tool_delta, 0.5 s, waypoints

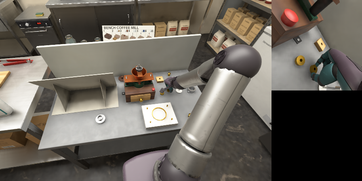R 240 704 598, 25 96 11, -35 -1 94, 10, tips 15 30 124, 15 65 125, 7 45 63, -10 43 56, -22 42 51. Base. Head -9 50. Camera 1483, 0 77 64, 100 0 0

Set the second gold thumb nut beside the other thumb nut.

R502501501500500500490t502518494i503483494m500500500r500500500l501500500 B500500500
